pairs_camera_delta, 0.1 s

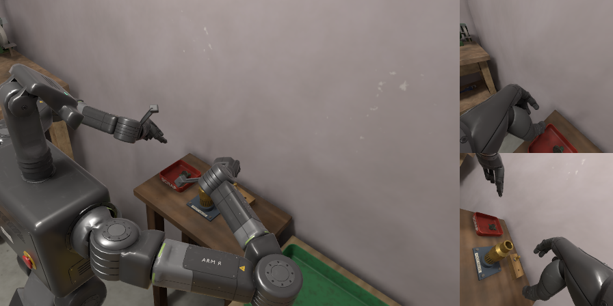R -16 89 1195, 15 54 83, 3 -84 54, 71, tips 15 4 124, 24 90 126, 6 90 125, -10 40 66, -21 39 60. L -244 -58 1404, 53 44 72, 42 60 -68, 15, tips 14 -26 124, 15 -68 126, 7 -43 74, -10 -40 66, -21 -39 60. Base. Camera 1040, 8 -77 -63

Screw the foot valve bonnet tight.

R: position x=+14 y=+8 z=-24 rotation rx=+4.4 ry=+2.3 rz=-2.3 thumb thumb_x=+0 thumb_y=+0 thumb_z=+0 index index_x=+1 index_y=+1 index_z=+0 middle middle_x=+0 middle_y=+0 middle_z=+0 ring ring_x=+0 ring_y=+0 ring_z=+0 little little_x=+0 little_y=+1 little_z=-1 | L: rotation rx=+0.0 ry=+0.0 rz=+0.0 grip=-1 thumb thumb_x=+0 thumb_y=+0 thumb_z=+0 index index_x=-1 index_y=+1 index_z=+0 middle middle_x=+0 middle_y=+0 middle_z=+0 ring ring_x=+0 ring_y=+0 ring_z=+0 little little_x=+0 little_y=+0 little_z=+0 | base forward=+0 left=+0 turn_left=+0.0
